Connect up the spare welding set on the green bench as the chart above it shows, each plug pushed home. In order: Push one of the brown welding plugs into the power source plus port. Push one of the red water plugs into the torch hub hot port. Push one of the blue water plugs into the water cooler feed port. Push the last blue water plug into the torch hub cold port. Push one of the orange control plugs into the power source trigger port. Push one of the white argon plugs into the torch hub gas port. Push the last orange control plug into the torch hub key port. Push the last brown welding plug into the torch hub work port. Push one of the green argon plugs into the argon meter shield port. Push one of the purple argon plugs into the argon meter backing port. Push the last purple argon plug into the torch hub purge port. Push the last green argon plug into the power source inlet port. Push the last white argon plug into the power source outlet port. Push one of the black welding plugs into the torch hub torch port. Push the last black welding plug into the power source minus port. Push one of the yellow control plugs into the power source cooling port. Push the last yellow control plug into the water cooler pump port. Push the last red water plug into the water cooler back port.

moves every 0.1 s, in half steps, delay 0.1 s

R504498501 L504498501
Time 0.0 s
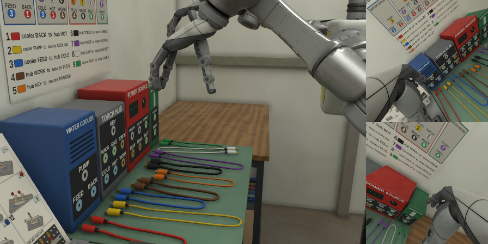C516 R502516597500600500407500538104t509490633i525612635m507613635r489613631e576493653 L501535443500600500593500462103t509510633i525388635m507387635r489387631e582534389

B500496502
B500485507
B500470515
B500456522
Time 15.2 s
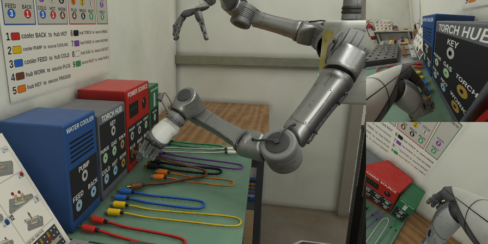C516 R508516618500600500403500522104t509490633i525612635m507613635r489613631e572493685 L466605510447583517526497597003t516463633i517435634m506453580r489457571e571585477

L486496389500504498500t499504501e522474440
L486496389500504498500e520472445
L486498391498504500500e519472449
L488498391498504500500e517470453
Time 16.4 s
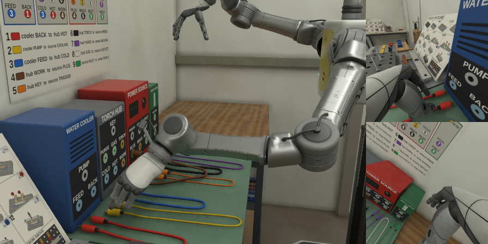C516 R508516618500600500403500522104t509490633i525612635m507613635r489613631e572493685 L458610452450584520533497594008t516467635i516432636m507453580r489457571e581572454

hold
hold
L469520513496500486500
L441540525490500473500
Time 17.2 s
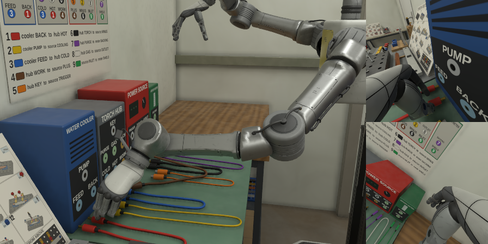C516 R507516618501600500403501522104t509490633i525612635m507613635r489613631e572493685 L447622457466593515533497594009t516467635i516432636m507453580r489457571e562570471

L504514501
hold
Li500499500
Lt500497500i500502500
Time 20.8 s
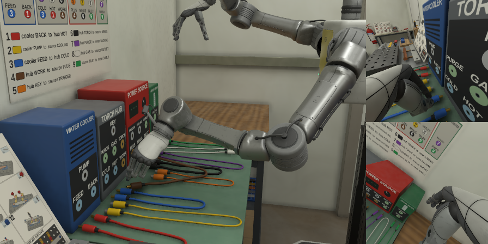C516 R508516618500600500403500522104t509490633i525612635m507613635r489613631e572493685 L461611484455588516528497596004t516465634i517434636m507453578r489457569e573579468

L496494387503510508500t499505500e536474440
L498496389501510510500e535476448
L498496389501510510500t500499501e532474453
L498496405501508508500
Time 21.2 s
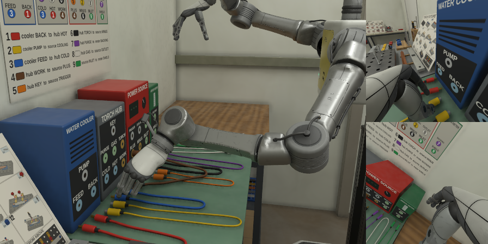C516 R508516618500600500403500522104t509490633i525612635m507613635r489613631e572493685 L460611464452585520534497594012t515470634i516430635m507453581r489457572e581574456

L500496445
hold
hold
L503496504
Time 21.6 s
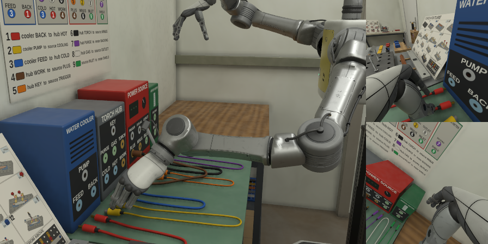C516 R508516618500600500403500522104t509490633i525612635m507613635r489613631e572493685 L460611454450584522537498593011t515469634i516430635m507453581r489457572e583572453

hold
Lt500499500
hold
L502496502
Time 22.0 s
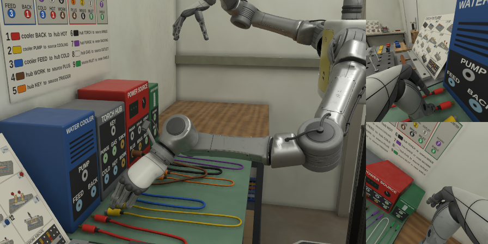C516 R508516618500600500403500522104t509490633i525612635m507613635r489613631e572493685 L460610454450584522537498593010t515468634i516430635m507453581r489457572e583572453

hold
hold
L481512511499500496500
L458528520499502492500
L447536526497502492500
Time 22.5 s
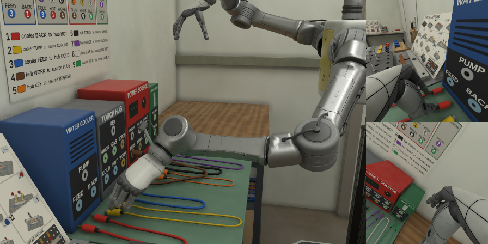C516 R508516618500600500403500523104t509490633i525612635m507613635r489613631e572493685 L455613456453585522537497593010t516468634i516430635m507453581r489457572e578573457

L453538523497500492500
L468536517497500496500
L485532508
L494528499
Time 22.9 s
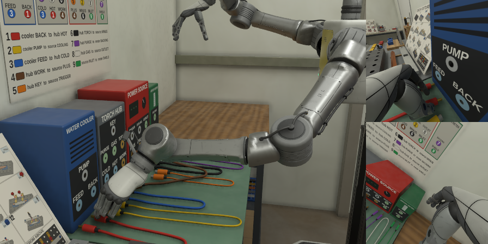C516 R508516618500600500403500522104t509490633i525612635m507613635r489613631e572493685 L448622459456587521538497593010t516468634i516430635m507453581r489457572e570574466

L497522492
L499510494
hold
hold
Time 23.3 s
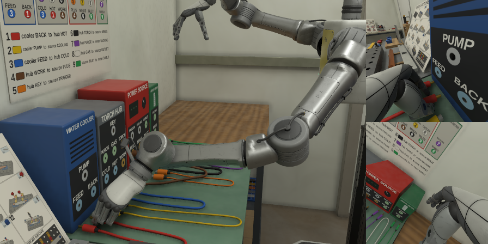C516 R508516618500600500403500522104t509490633i525612635m507613635r489613631e572493685 L447625458456587521538497593009t516468634i516430635m507453581r489457572e569575468

hold
L502500502t500498500
Lt501495500i500503501
hold
Lt501495500i500505500
L502502502t500500499i500505500
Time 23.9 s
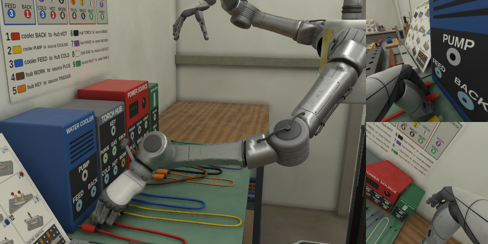C516 R508516618500600500403500522104t509490633i525612635m507613635r489613631e572493685 L447625457455587521538497593005t516464635i517432636m507453581r489457572e569575468

Lt503486495i503517494m500500498r500500498
L506498501t503470488i506531486m500500496r500500497
L514472502t505459479i508540477r500500497e505488481
L525444506t505459479i507538479m500500496r500500497
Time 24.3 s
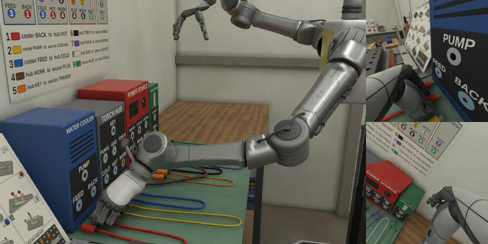C516 R508516618500600500403500522104t509490633i525612635m507613635r489613631e572493685 L447625457456587521538497593002t516463634i517436635m507453578r489456569e570574466

L534438538500496498500t504463482i507534482m500500497r500500497
L539452575500492498500t505461480i508538479m500500497r500500497
L537470602500490498500t505461479m500500497r500500497
L530482611500490498500t505461479m500500497r500499497e487522536
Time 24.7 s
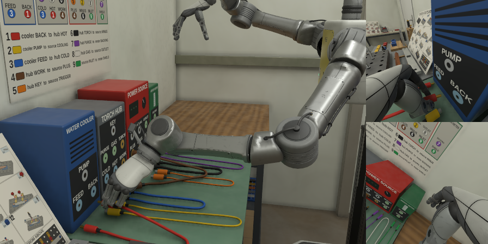C516 R508516618500600500403500522104t509490633i525612635m507613635r489613631e572493685 L454614467455587519534497594001t517462634i517436635m507453574r489456566e573576464

L527484613499490496500t505461480m500500497r500499497e480520543
L528486611499490496500t505461480m500500497r500499497e477522550
L530486613499490496500t505461480m500500497r500499498e476524558
L528486609500492498500t505461480m500499497r500499498e473520563
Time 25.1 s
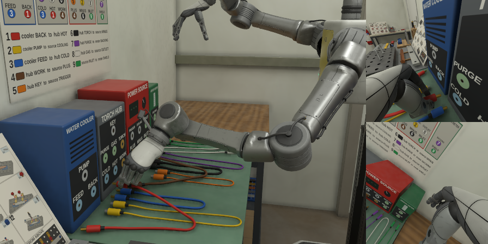C516 R508516618501600500403501522104t509490633i525612635m507613635r489613631e572493685 L460612489456588515527497596001t517462634i517436635m507453570r489455562e570581473

L507492592500492498500t505461480r500499499e467512563
L488502570t505461480r500499499
L485502538t504464482i507536481
L496500515t503471487i506529486m500499499r500499499
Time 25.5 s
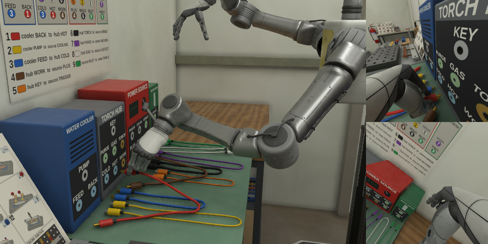C516 R508516618500600500403501522104t509490633i525612635m507613635r489613631e572493685 L459612507456589512522498597002t517462634i517436635m507452568r489454560e564582483

L502496502502500500500t502479492i504521491m500499498
L504496501t502481493i503519493
Lt501482494m499500500
Lt502482494
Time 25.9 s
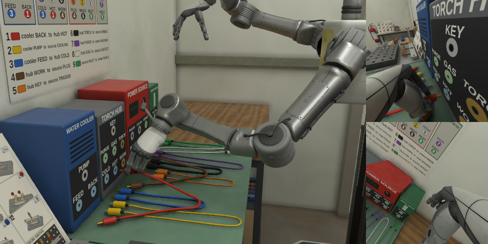C516 R508516618500600500403500522104t509490633i525612635m507613635r489613631e572493685 L460612507456589513522497597003t516462634i517435636m507451566r489453559e564582484

Lt502481494
L498496502t502480493i503519493
L491496505t502480493r500500501
L485498508t502480493
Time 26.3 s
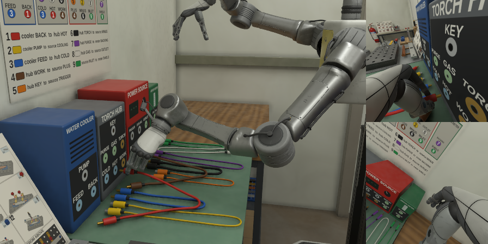C516 R508516618500600500403500522104t509490633i525612635m507613635r489613631e572493685 L459612507456589513523497597003t516463634i517435636m507451567r489453559e563582485

L487498508t502481493m500500501
L491498505t502481493
L492496503t502481493
L494496503t502481493
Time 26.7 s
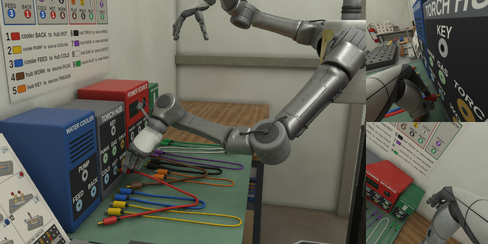C516 R508516618500600500403500522104t509490633i525612635m507613635r489613631e572493685 L456612508456589513522497597003t516463634i517435636m507451567r489453560e561581487

Lt502481493
L500496502t502481493
Lt502477491i504523491
Lt502479492i504521492
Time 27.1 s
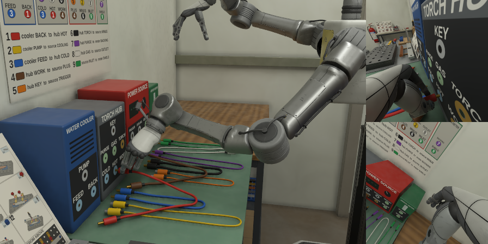C516 R508516618500600500403500522104t509490633i525612635m507613635r489613631e572493685 L455612508456589513522497597003t516462634i517435636m507451567r489453560e561581487

Lt502477491i504523491
L498498502t503471487i505529487
L490498503t504467485i506533484
L484496504t504464482i507536481
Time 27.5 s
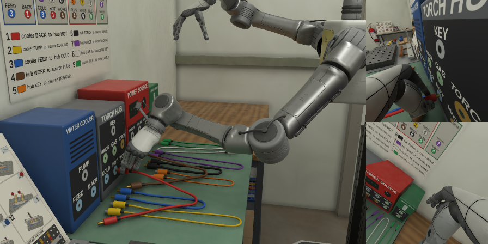C516 R508516618500600500403500522104t509490633i525612635m507613635r489613631e572493685 L455612508456589513522497597002t517462634i518435636m507451567r489453560e560581488

L485496506t505461480i507539478
L485496506t505461479
L483498507t505461479
L483498507t505462480
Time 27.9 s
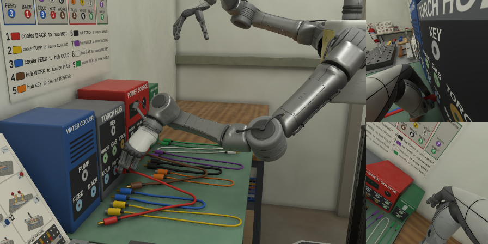C516 R508515618500600500403500522104t509490633i525612635m507613635r489613631e572493685 L452612509457589513522497597001t517461634i517435636m507451567r489453560e559580490

L487498506t505462480
L492496503t505462480
L498498502t505462480
L502498502t505462480
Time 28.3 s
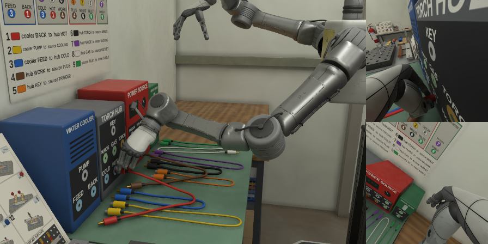C516 R508516618500600500403500522104t509490633i525612635m507613635r489613631e572493685 L452612509457589513522497597001t517461634i517435635m507451567r489453560e559580490

L502498502t505462480
Lt505463481
Lt505463480
Lt505463480
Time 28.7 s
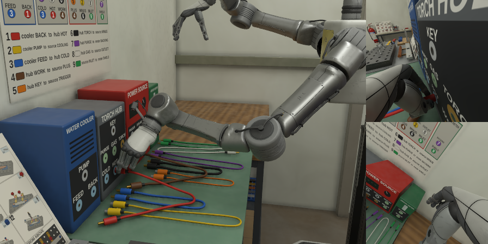C516 R508516618500600500403500522104t509490633i525612635m507613635r489613631e572493685 L452612509456589513522497597001t517461634i517435636m507451567r489453560e559580489

Lt502478491i504524490
Lt500498499i500502499
Lt500501500i500499500
hold
Lt500501500i500500499
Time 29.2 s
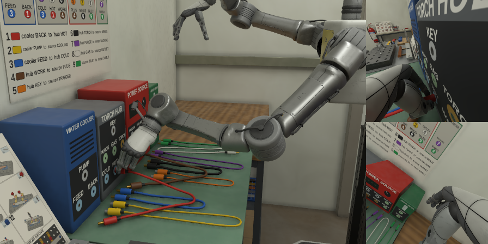C516 R508516618500600500403500522104t509490633i525612635m507613635r489613631e572493685 L452612509456589513522497597004t516463634i516433636m507451568r489453560e559580489

Li500500499
Lt500504500i500497500
Lt499509500i500493500m500502504r500502505
Lm500504506r500503507
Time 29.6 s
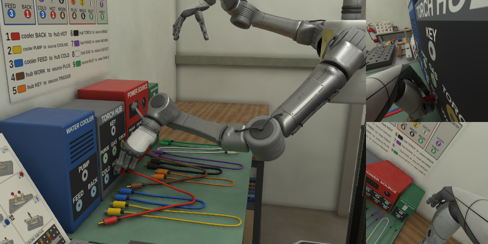C516 R508516618500600500403500522104t509490633i525612635m507613635r489613631e572493685 L452612509456589513523497597010t516467634i517429635m507451568r489454561e559580489

Li499497500m500501505r500503507
L510484499t500501500i500501500m500500503r500501506
L525460492m500500502e503492479
L539452478501500504500t500497501i500503500m500500507r500500503e517496461
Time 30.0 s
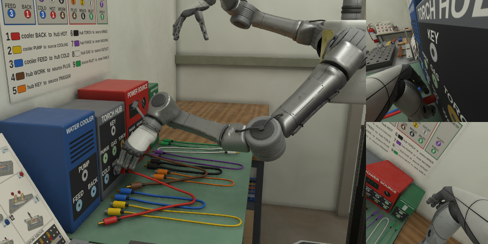C516 R508516618500600500403501522104t509490633i525612635m507613635r489613631e572493685 L454609509456589513522497597015t515472634i516426635m507453574r489456570e560580487

L550466456501500508500i500505500e538508444
L554488438504502512500t501497500e557516433
L543500423504502516500t501492498i501509498m500499500r500500499e565514430
L535514420505502518500t500499500i500501500m500499500r499500500e569512435
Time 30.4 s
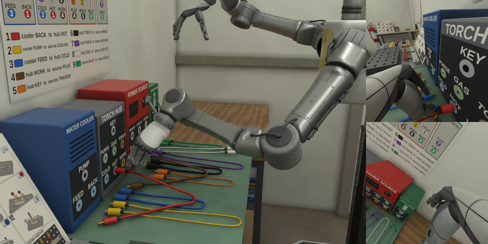C516 R508516618500600500403500522104t509490633i525612635m507613635r489613631e572493685 L463604497449585515524497597008t516467634i517432635m507453580r489457571e571582473

L534532426504502516500t500496499i500505499r500500499e571514445
L528534445502502512500t500491497i501509497m500500497r500500497
L516518473501502506500t500502500i500498500m500500501r501500500
L505504495
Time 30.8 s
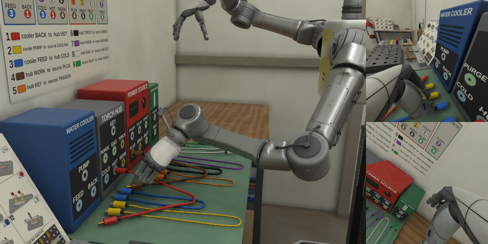C516 R508516618500600500403500522104t509490633i525612635m507613635r489613631e572493685 L468610485443580518525497597000t517461632i518439633m507453578r489457569e583584465

Lt499507502i499492502m500500502r500500502
Li499497501
hold
L500498502
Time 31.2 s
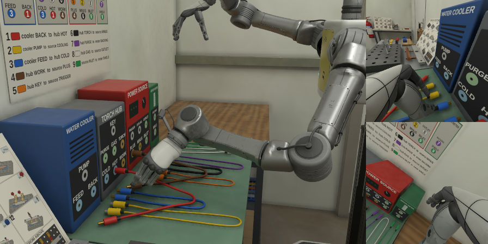C516 R508516618500600500403500522104t509490633i525612635m507613635r489613631e572493685 L468610485443580518525497597009t516468634i516431635m507453580r489457571e583584465

L477516507500498502500
L450538515500496502500
L444552518500494500500
L456554515e462504546
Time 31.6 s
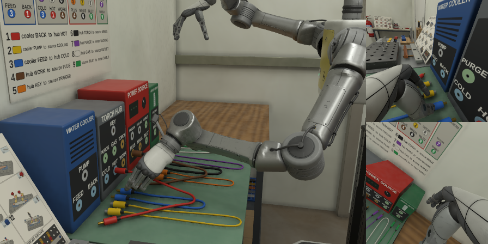C516 R508516618500600500403500522104t509490633i525612635m507613635r489613631e572493685 L459618487442580517523496597009t516468634i516431635m507453580r489457571e577586472

L477544509
L494530503
L502514502
L502504502
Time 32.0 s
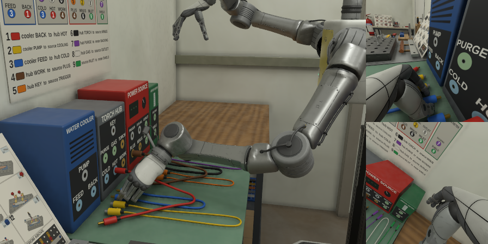C516 R508516618500600500403500522104t509490633i525612635m507613635r489613631e572493685 L456625488442580516522497597009t516468634i516431635m507453580r489457571e575587476

hold
Lt500499500i500501500
Lt501496500i501505500
hold
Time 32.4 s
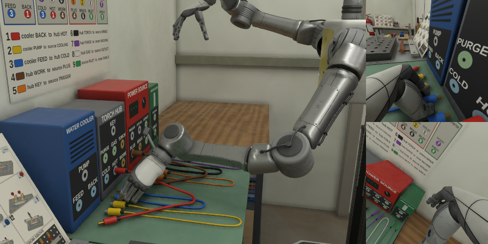C516 R508516618500600500403500522104t509490633i525612635m507613635r489613631e572493685 L456625488442580516522497597006t516466634i517433636m507453580r489457571e575587476

Lt500496500i500505500
Lt500495499i500506498
Lt502479493i503521492m500500497r500500498
Lt504466484i507533483r500500497
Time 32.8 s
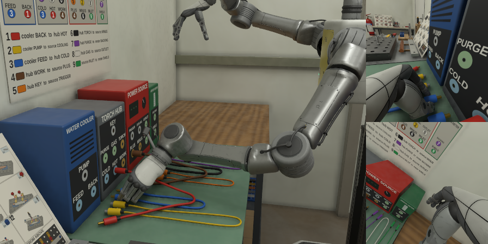C516 R508516618500600500403500522104t509490633i525612635m507613635r489613631e572493685 L456625488442580516522497597004t516465634i517436635m507453579r489457571e575587476

Lt504464483i507533482m500500496r500500497
Lt503472488i506528487m500500497r500500497
Lt502474489i505526488m500500497r500500497
Lt503470486i506530485m500500497r500500497
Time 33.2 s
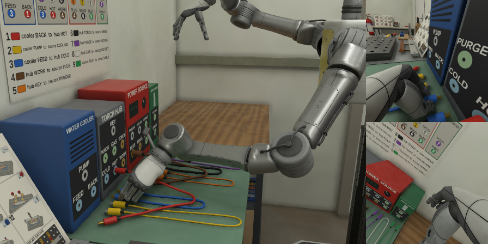C516 R508516618500600500403500522104t509490633i525612635m507613635r489613631e572493685 L456625488442580516522497597002t516463634i517436635m507452574r489456566e575587476

Lt504466484i507533483m500500497r500499497
Lt504463481i507536480m500500497r500499497
L504496499t504463481m500500497r500499497
L512472496t504463481m500500497r500499497
L518446487t503469486i506531484m500500497
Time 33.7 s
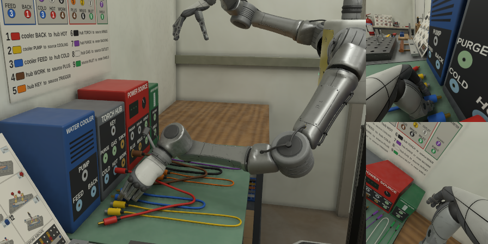C516 R508516618500600500403500522104t509490633i525612635m507613635r489613631e572493685 L457624488442580516522497597002t516463633i518436635m507452570r489455562e575587475

L510438456t502477491i504524489m500500497r500499498e501474464
L495452424498500498500t502474490i504526488m500499498r500499499e494464458
L484466403497500496500t502474489i505526488r500499499e492462461
L481476396499500496500t501482494i503518493m500499499r500499499e491464467
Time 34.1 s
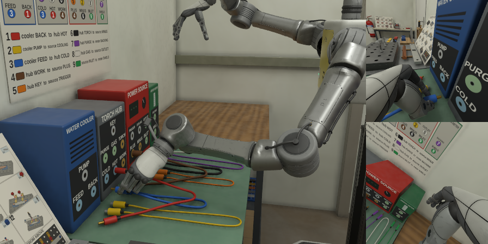C516 R508516618500600500403500522104t509490633i525612635m507613635r489613631e572493685 L457614477442580515522497597003t516464634i518436635m507452568r489454560e576581466

L481480396t501479492i502520491e492464471
L479482398500500498500t502475490i504524489e487464478
L470488421t503471488i506528487r500500501e473470498
L463498451t503467485i506531484m500500501e460478518
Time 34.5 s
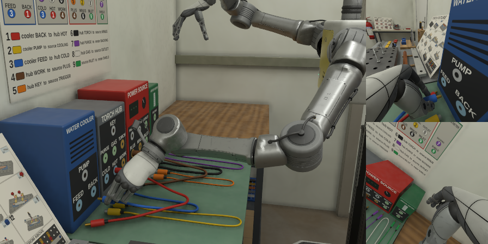C516 R508516618500600500403500522104t509490633i525612635m507613635r489613631e572493685 L452611455444581516522496597003t516464634i517436635m507451567r489453559e574573462

L473502478t504464482i507534481
Lt504462481i507536480
L500496502498500500500t504463481i507536480
Lt504463481
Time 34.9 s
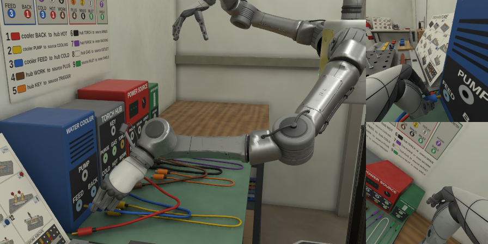C516 R508516618501600500403501522104t509490633i525612635m507613635r489613631e572493685 L447612451444582516522496597003t516463633i518437635m507451568r489453560e570572463

Lt504463482
Lt504463482
Lt504463482
Lt504463481
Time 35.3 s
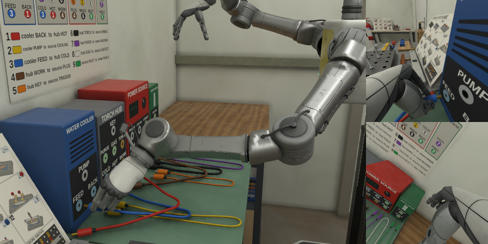C516 R508516618500600500403500522104t509490633i525612635m507613635r489613631e572493685 L447612451444582515522497597003t516463633i518437635m507451568r489453560e570572464

L502498502t504463481
Lt504463481
Lt504463482
Lt504463482
Lt504463482
L499496504t504463481
L491496507t504463481
